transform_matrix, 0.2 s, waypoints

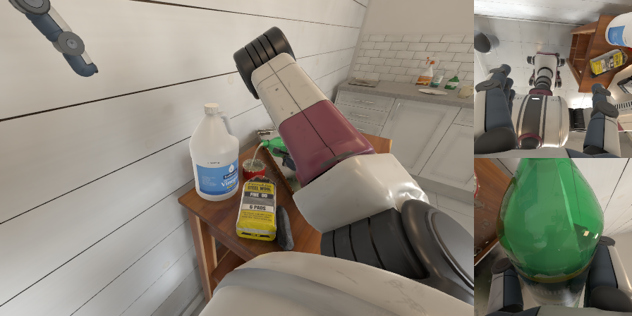R 376 -705 96, 66 -72 -19, -10 -33 94, 32, tips 0 -26 143, 23 23 145, 0 24 145, -23 25 145. L 384 -68 444, 0 0 -100, 0 -100 0, 126, tips 0 76 145, 23 -74 147, 0 -74 147, -23 -74 147. Camera 133 -71 464, 52 -66 -54, -79 -61 0
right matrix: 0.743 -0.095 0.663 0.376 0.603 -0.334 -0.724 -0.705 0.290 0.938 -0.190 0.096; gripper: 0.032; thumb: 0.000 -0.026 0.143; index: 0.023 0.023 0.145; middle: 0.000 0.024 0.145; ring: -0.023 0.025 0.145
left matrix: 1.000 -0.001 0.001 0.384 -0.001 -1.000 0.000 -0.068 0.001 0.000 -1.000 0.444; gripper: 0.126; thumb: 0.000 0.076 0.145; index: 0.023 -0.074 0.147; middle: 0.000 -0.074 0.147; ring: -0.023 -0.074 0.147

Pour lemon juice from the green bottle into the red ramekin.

right matrix: 0.748 -0.079 0.659 0.375 0.604 -0.331 -0.725 -0.704 0.276 0.940 -0.200 0.097; gripper: 0.017; thumb: 0.000 -0.003 0.135; index: 0.023 0.014 0.143; middle: 0.000 0.014 0.143; ring: -0.023 0.012 0.142
left matrix: 1.000 -0.001 0.001 0.384 -0.001 -1.000 -0.001 -0.067 0.001 0.001 -1.000 0.444
